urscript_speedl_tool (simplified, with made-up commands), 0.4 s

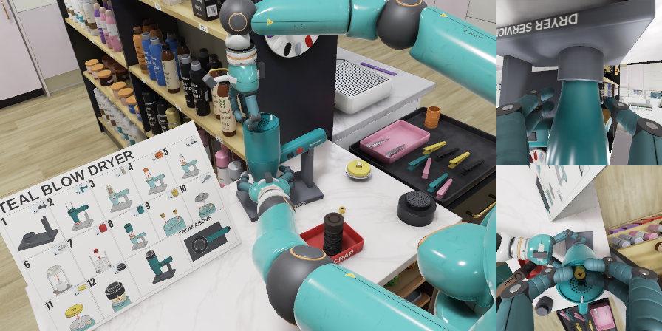R -41 490 804, -1 100 0, -35 0 94, 15, tips 0 -17 129, 12 15 130, -12 16 131. L -10 650 814, -9 34 94, -100 -1 -9, 74, tips 0 46 145, 12 -45 147, -12 -45 147. Base. Camera 735, -5 60 80, 100 8 0

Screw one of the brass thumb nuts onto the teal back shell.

right: speedl(in_tool([-0.005, -0.010, -0.001, 0.00, 0.01, -1.92]), a=5)
right: rq_move(224)
right: set_thumb([0.000, 0.000, 0.000])
right: set_index([0.000, 0.000, 0.000])
right: set_middle([0.000, 0.000, 0.000])
left: speedl(in_tool([0.000, 0.000, 0.000, 0.00, 0.00, 0.00]), a=5)
left: rq_move(104)
left: set_thumb([0.000, 0.000, 0.000])
left: set_index([0.000, 0.000, 0.000])
left: set_middle([0.000, 0.000, 0.000])
set_base([0.000, 0.000, 0.000])
